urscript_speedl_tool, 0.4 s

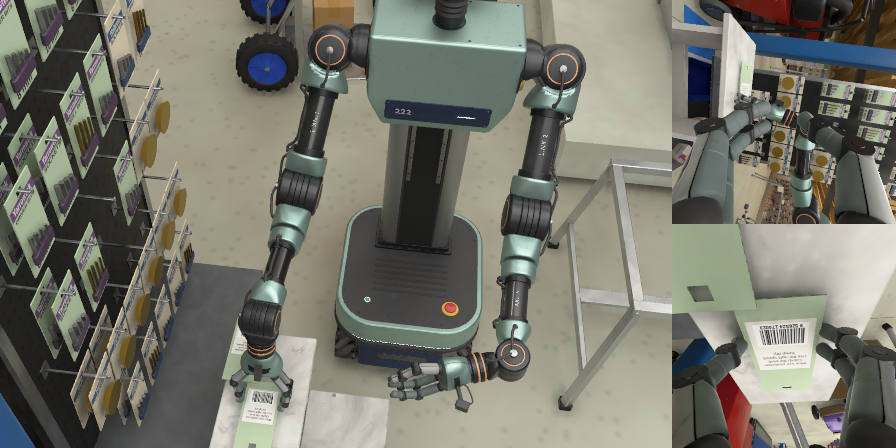R -138 1536 812, -3 97 -26, 99 -1 -13, 75, tips 0 -49 146, 12 44 147, -12 43 147. L 144 1371 761, -98 14 -15, -13 -99 -9, 28, tips 0 23 145, 12 -22 147, -12 -22 147. Camera 1741, 1 76 65, 100 -2 0

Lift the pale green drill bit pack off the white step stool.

speedl(in_tool([-0.027, 0.003, 0.006, 0.00, 0.00, 0.00]), a=5) # right
rq_move(133) # right
set_thumb([0.000, 0.003, 0.000]) # right
set_index([0.000, 0.000, 0.000]) # right
set_middle([0.000, 0.000, 0.000]) # right
speedl(in_tool([0.000, 0.000, 0.000, 0.00, 0.00, 0.00]), a=5) # left
rq_move(199) # left
set_thumb([0.000, 0.000, 0.000]) # left
set_index([0.000, 0.000, 0.000]) # left
set_middle([0.000, 0.000, 0.000]) # left
